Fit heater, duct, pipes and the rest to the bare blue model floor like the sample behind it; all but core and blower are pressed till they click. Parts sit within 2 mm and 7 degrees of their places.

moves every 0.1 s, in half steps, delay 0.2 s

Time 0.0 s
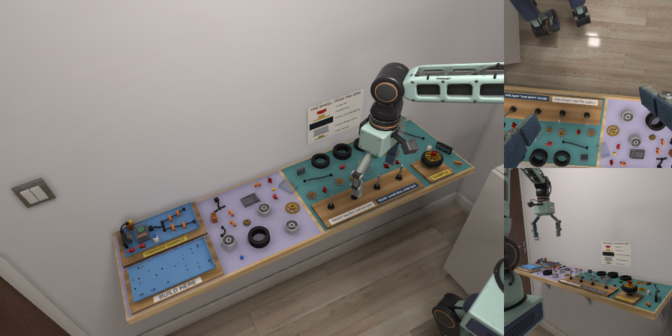C544 R560676411499600500427500431138e636595366

hold
R500502502500498500500
R500506508500494500500
R502516517500484498500
R505528530500474498500
R507540541500464498500
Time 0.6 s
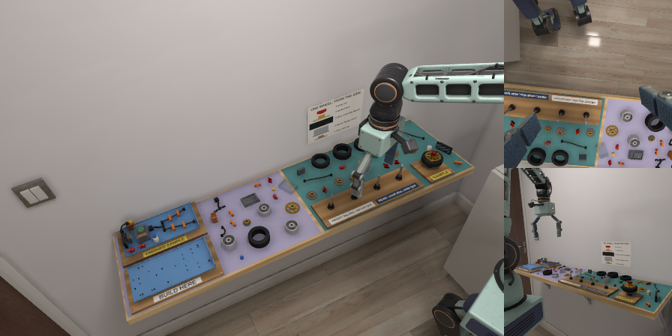C544 R560677413500600500432500427138e635595368

R509546547501454496500
R512554552501446496500e491510547
R516558555500442498500e496512552
R517560558498440500500e498514551
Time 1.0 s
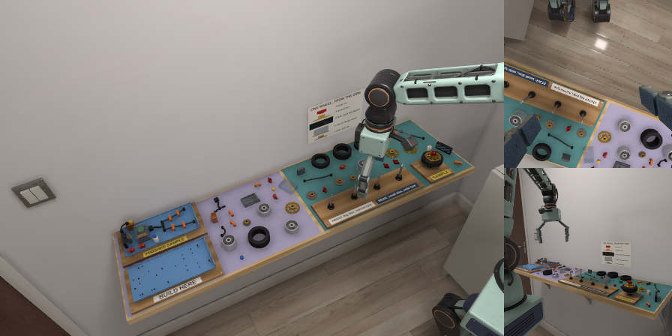C544 R562687423502600501460502408138e632597376

R516560553498438500500e498514551
R517558549498438500500e502514550
R518554543500442502500e506514545
R518548537499448504500e509514539
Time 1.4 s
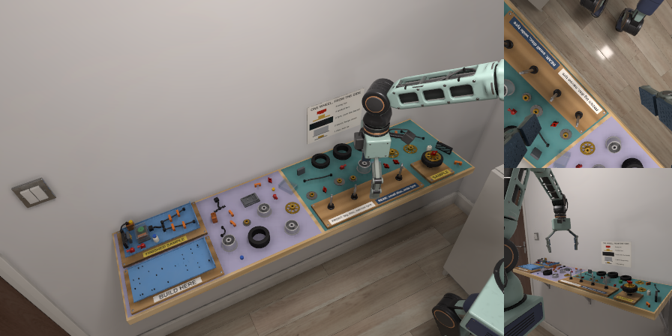C544 R566700435503600500505500400138e632600387

R513538530499456504500e509512533
R511528523500466502500e508510527
R506520516500478502500
R504510507500488502500
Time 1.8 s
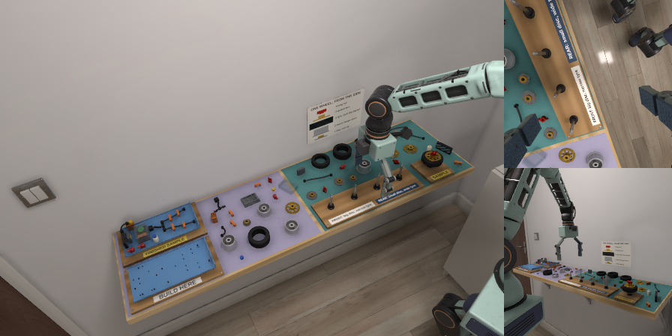C544 R569709442501600500538500407138e634603395

R501504502
hold
hold
hold
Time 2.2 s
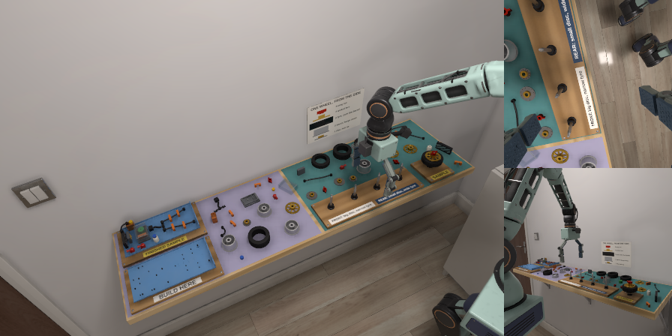C544 R569711443500600500543500410138e634603396

hold
B503503500
B508508500
B514513500
B519517500
B523521500
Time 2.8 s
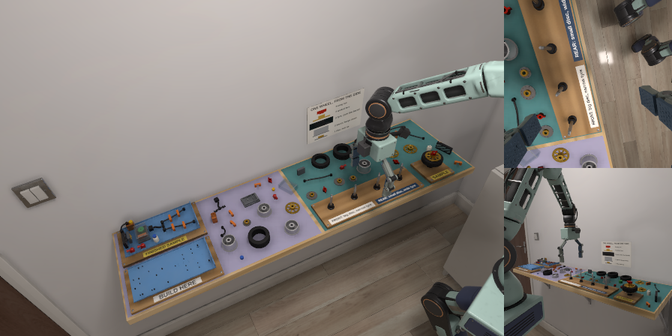C544 R567710443500600500543500409138e630603396

B527525500
B530528500
B533530500
B536533500
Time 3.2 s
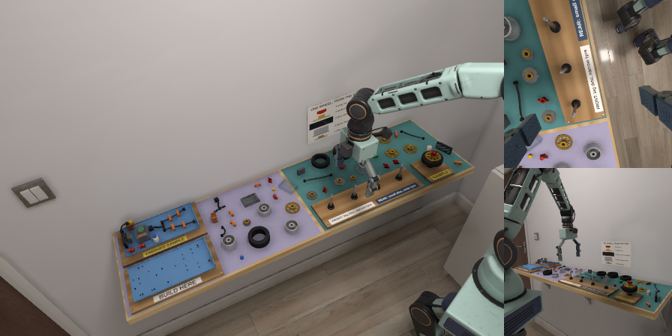C544 R552711444500600500543500409138e615603398

B538535500
B539536499
B541537499
B541538500
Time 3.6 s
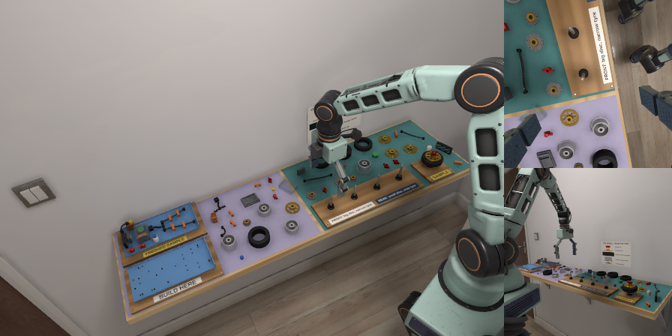C544 R531711446500600500543500409138e592603399

B540538500
B539536500
B537534500
B534532500
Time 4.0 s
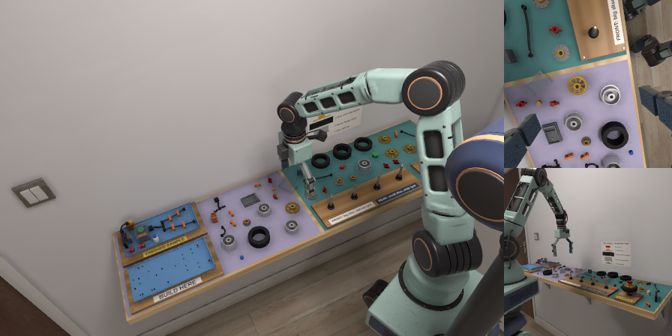C544 R507711447500600500542500409138e569603401

B531529500
B528525500
B524522500
B519518500
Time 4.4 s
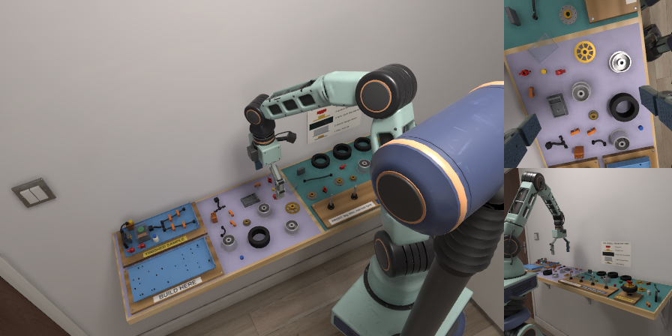C544 R487711448500600500542500409138e550603402

B515514500
B510509500
B505505500
hold
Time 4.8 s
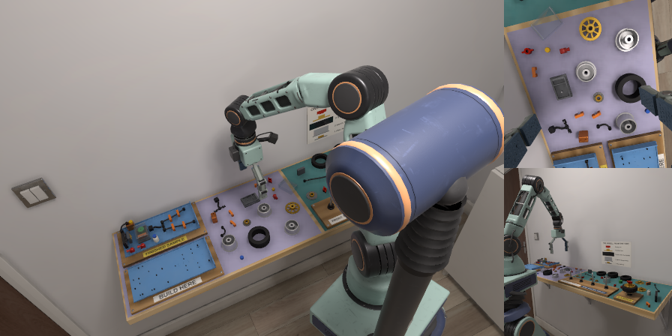C544 R476711449500600500542500409138e540603403

hold
hold
hold
R500504502500500500460
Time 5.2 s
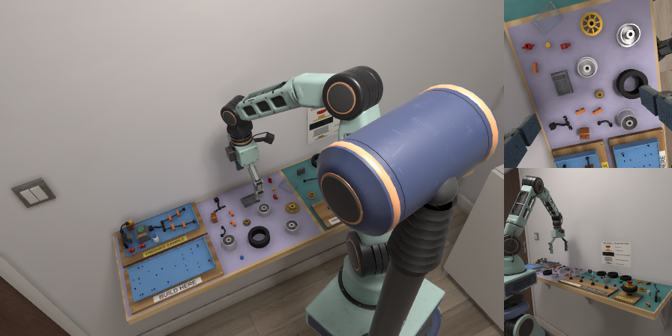C544 R475711449500600500542500409138e540603402

R498524516500500500460
R494550532500500500460
R491576547500498500460
R489590553500498500460
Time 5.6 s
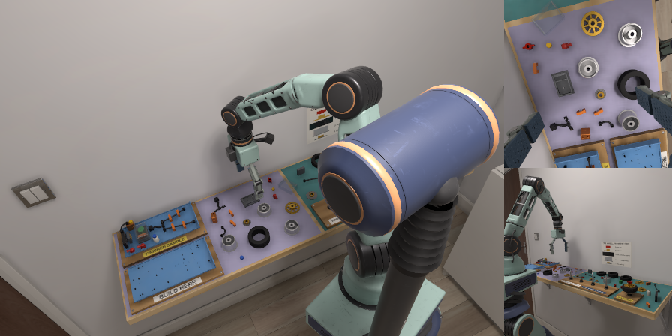C544 R475714451500600500542500409119e538606407

R492582543502500500463
R495558528502500500500
R499528512
R501508504
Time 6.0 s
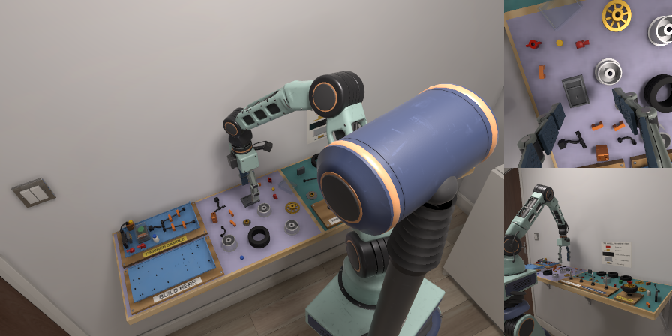C544 R473732461500600499543499410062e533615419

hold
R500500500
R500502502500500500486
R492510506500502500500
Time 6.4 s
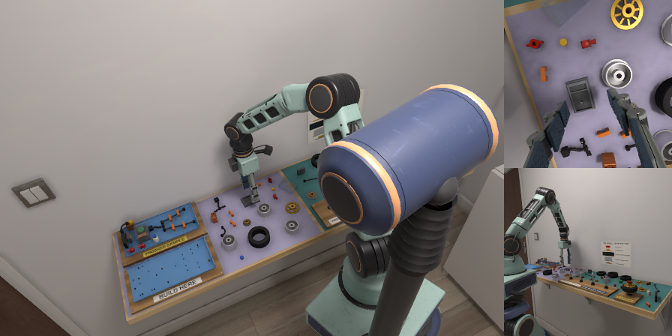C544 R473734462500600500543500410061e533616420

R485522511
R485534511
R488538507
R495534505
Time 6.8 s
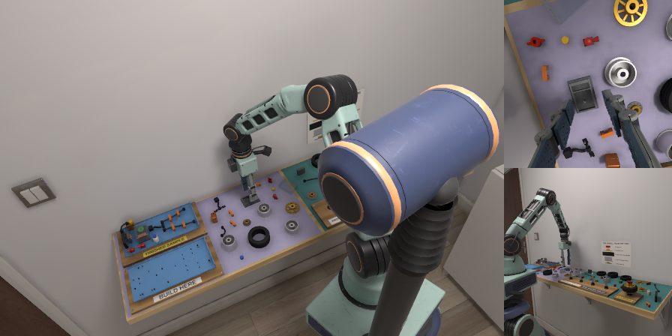C544 R471737464500600500542500409047e531619423

R498526501
R500514500
hold
hold
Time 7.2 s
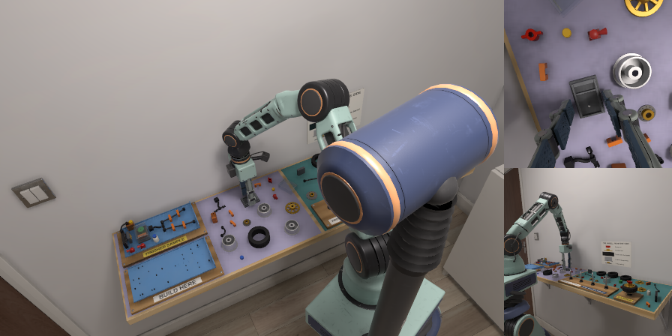C544 R470744465500600500542500409047e529622425

hold
R500500500500500500476
hold
hold
hold
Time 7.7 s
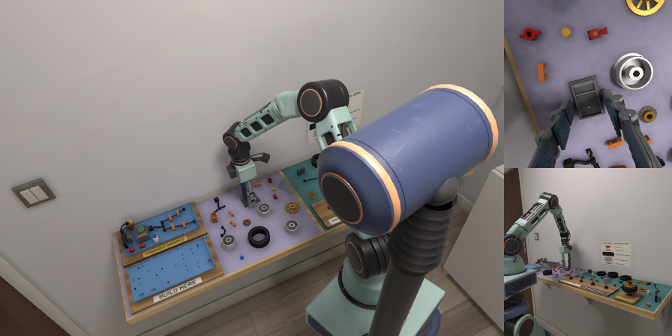C544 R470744465500600500542500409041e529622425

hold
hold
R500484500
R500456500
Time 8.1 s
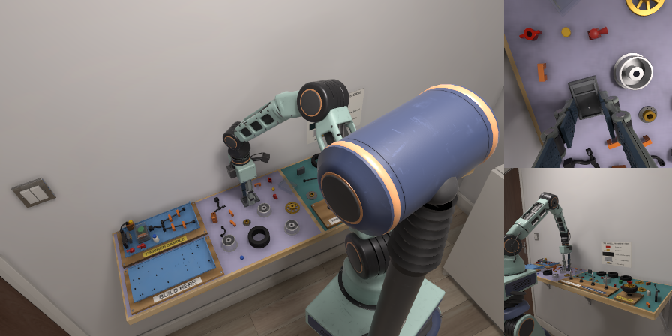C544 R470744465500600500542500409035e529622425

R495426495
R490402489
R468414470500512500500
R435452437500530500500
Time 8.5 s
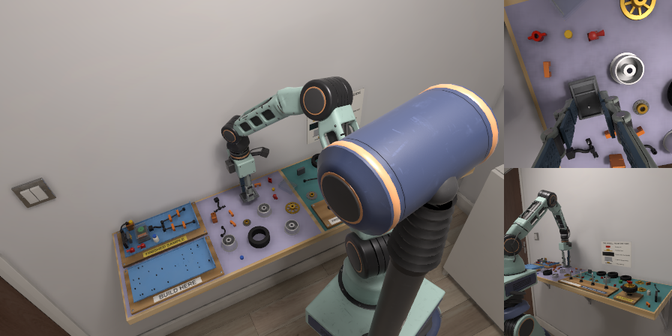C544 R469732464500600500542500409036e532616419

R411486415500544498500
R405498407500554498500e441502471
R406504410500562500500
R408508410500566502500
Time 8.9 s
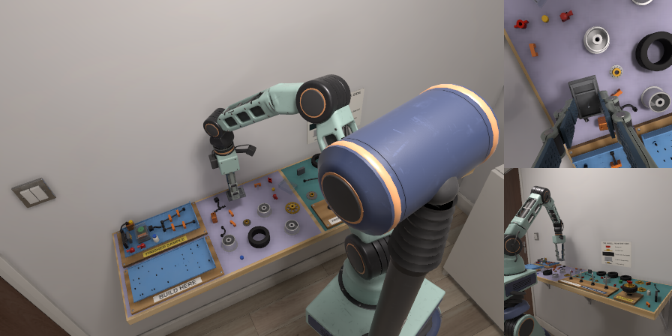C544 R454723450500600500519500402035e522613411

R406508410500570502500
R406510410500572500500
R408512410500572500500
R408514410501570502500
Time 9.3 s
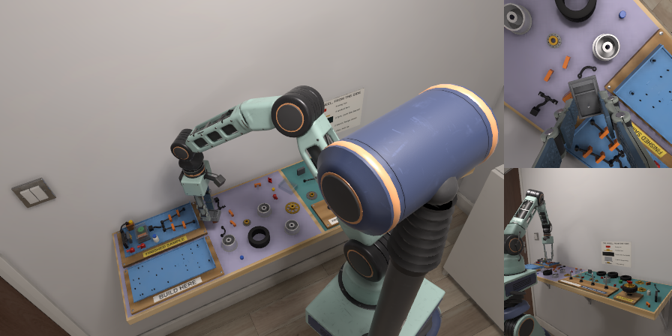C544 R434724430500600500469500405035e507616404

R406514410501568502500
R408516410501564502500
R411520415500556500500
R417522418500548502500
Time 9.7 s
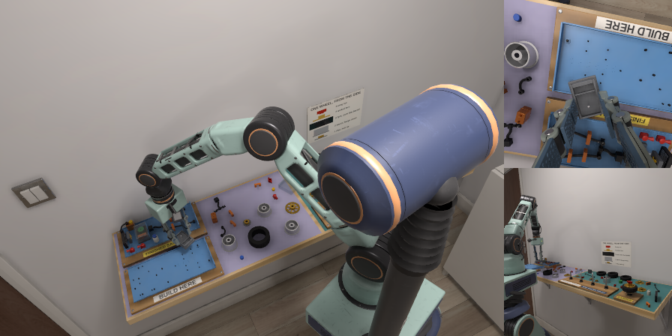C544 R414727410501600500426501433035e491624393

R433524437500534502500
R455522456501518502500
R475518477
R491508494
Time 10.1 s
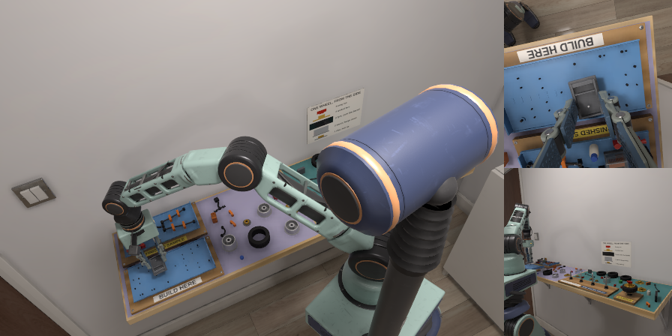C544 R398732394501600500409501459035e480634385

R500502500
hold
hold
hold
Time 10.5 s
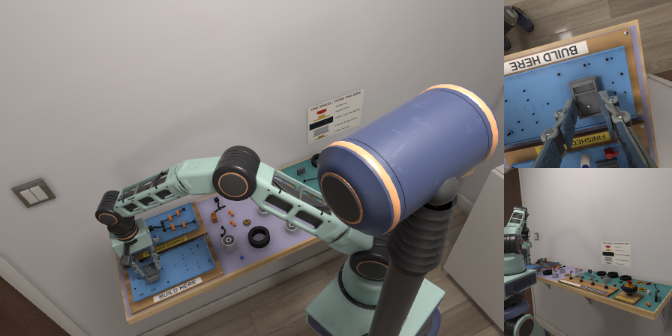C544 R396734392500600500409500460035e479635385

R498502500500502500500
R496502501
R496508501500502500500
R498512500
R500512500
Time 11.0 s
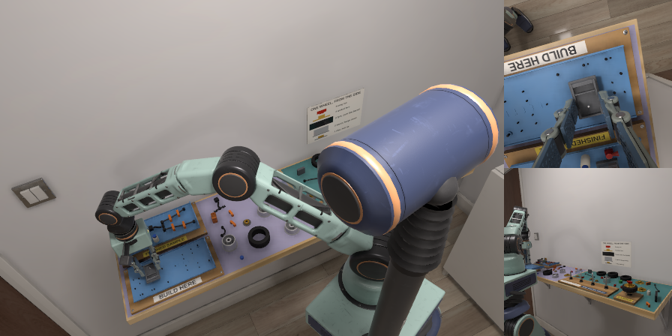C544 R396735392500600500408500461035e478636384

R500510500
R500508500
R500506500
R504504499
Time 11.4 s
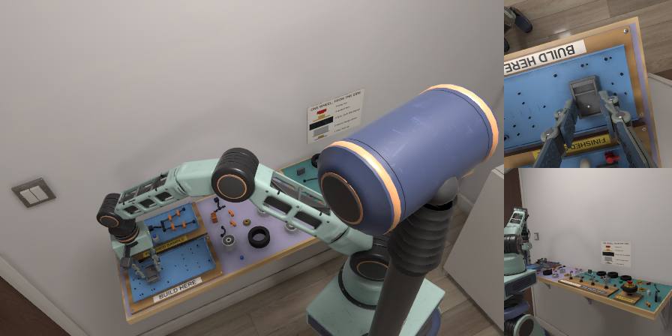C544 R395737392500600500408500461035e478636385

hold
R501500504
R497500505
R496500501
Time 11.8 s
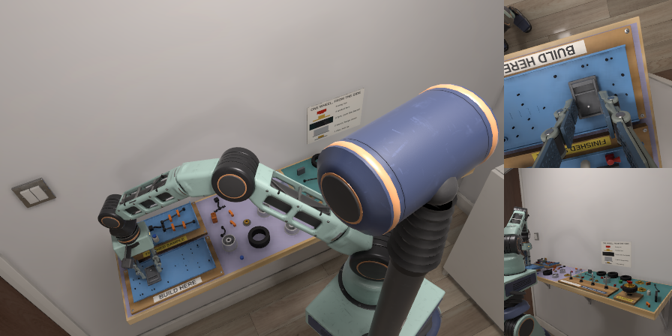C544 R396738392500600500408500461035e478636385

R497502497500500500500
R500502498
R502504500
R502506500
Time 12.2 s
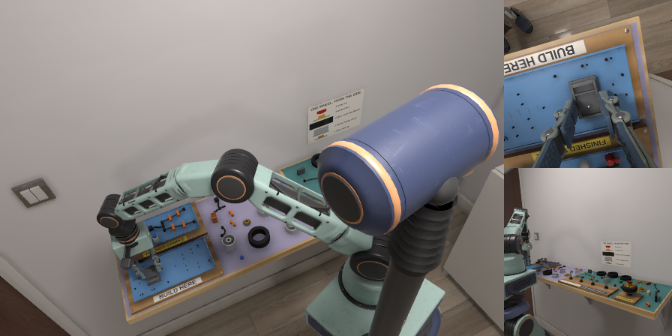C544 R395738392500600500408500461035e477637385

R500508502
R500508500500500498500
hold
hold
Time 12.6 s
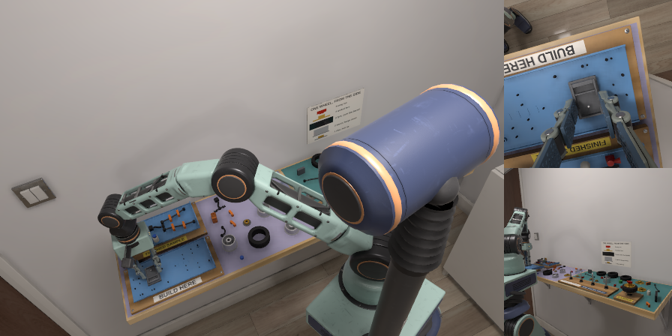C544 R396738392500600500408500461035e477637385

R502520500500500498500
R502532500501500496500
R504542501499500496500
R504552499499500494500
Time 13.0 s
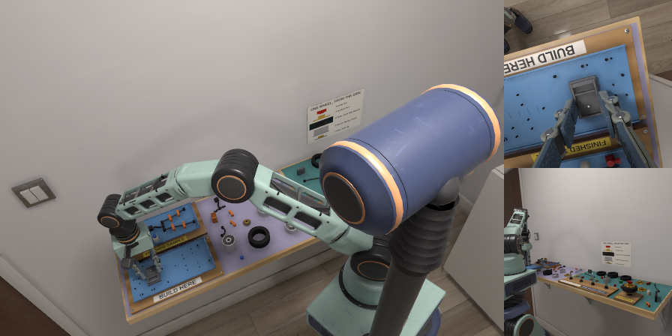C544 R395738392500600500408500461035e477638385

R504552499
R504548499e494518509
R504532501499500498500
R502518500500500500500
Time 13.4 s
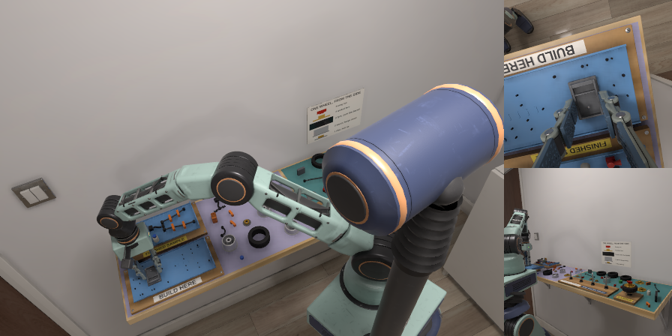C544 R396739392501600500408501461035e476639385

R502510500
R500504500
hold
hold
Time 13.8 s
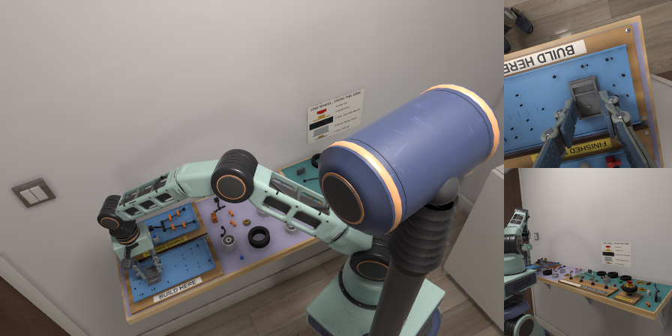C544 R396739392501600500408501461035e477638386

R500504500500500500510
R500504500500500500509
hold
R500502500
R502498500
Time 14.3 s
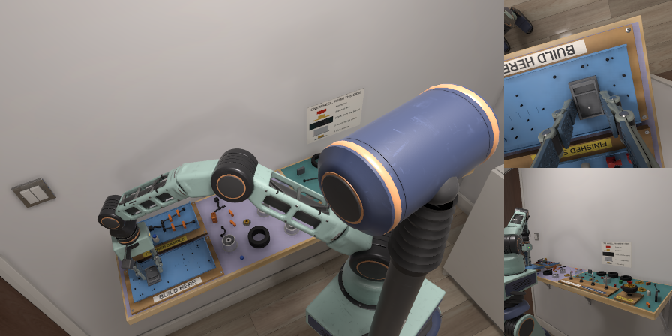C544 R396739392501600500408500461043e477638386

R503478503
R511458507
R546460530
R582476553500502500500
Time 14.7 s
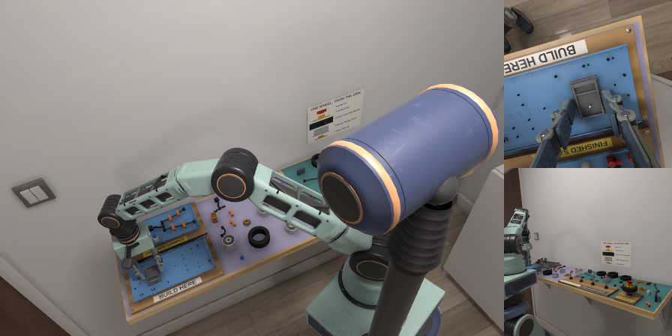C544 R396736392501600500408501461044e479635386

R602484565500506500500
R604488564500506500500
R605492566500506498500
R605494566499508498500
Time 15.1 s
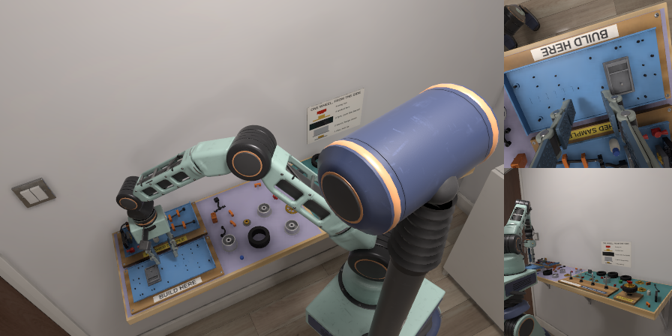C544 R414731404500600500407500463044e494620391

R605496566499508498500
R605496566500508498500
R603496566500508498500
R602496565500510500500
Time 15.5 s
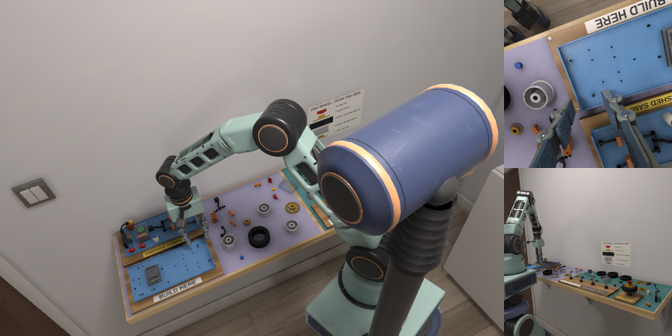C544 R437729419500600500405500468044e508611394

R603496566498510500500
R603498566499510498500e554484513
R603500566500510498500e551486512
R603498566500510498500
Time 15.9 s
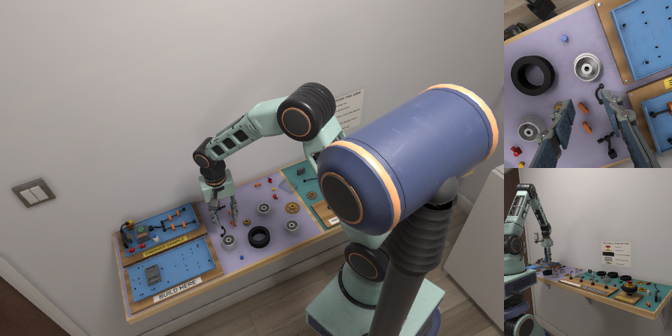C544 R460728433499600499403499475044e521606396

R603498566500510498500
R603500566500510498500
R603500566500510498500
R603500566500510500500
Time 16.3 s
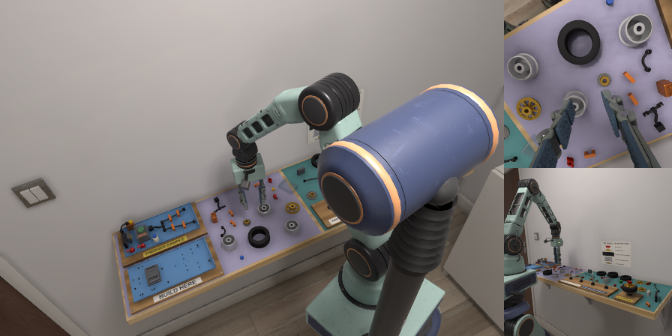C544 R482728448500600500402500483044e530603398

R605500566500512500500
R603500566500512498500
R603500566500510498500
R602500565500510500500
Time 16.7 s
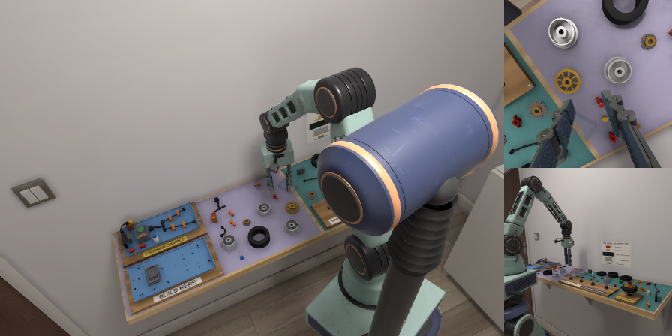C544 R505728463500600499400500491044e538604402

R603502566500510500500
R601502567502510499500
R602502565502510499500
R603502566500510498500e540524540
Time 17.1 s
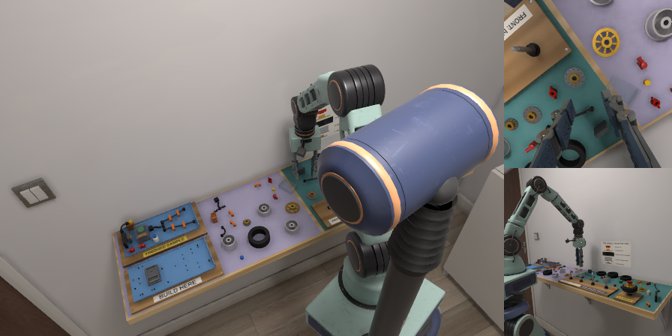C544 R528728477499600499400499499044e544607410

R603504568500508500500
R605504568500508500500
R605504566502508499500
R603504566502508499500
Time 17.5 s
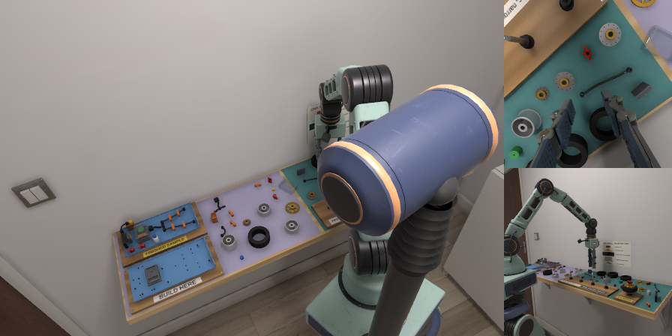C544 R551729492499600499400500505044e553613419

R601504567502508499500
R605506568500508500500
R602508565500506500500
R596510562502506499500
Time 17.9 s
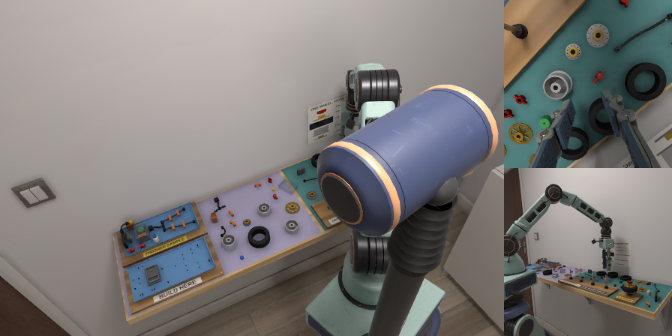C544 R573730507500600499401500511044e562624430

R577510549
R554510533
R526508519
hold
